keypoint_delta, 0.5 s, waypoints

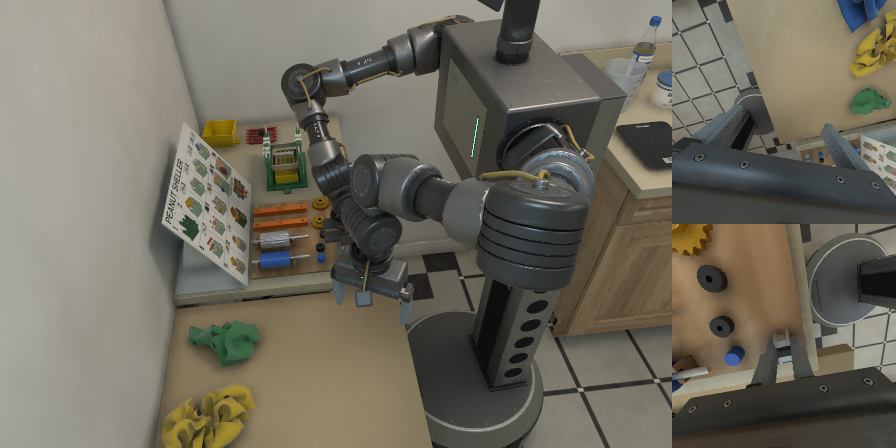R -30 1041 941, 0 100 0, 100 0 9, 19. L 22 745 545, -1 100 0, -92 0 40, 110. Base. Camera 1059, -4 70 71, 100 6 0

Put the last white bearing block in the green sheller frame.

R501471499518500503481500499 L500500500 B500500500
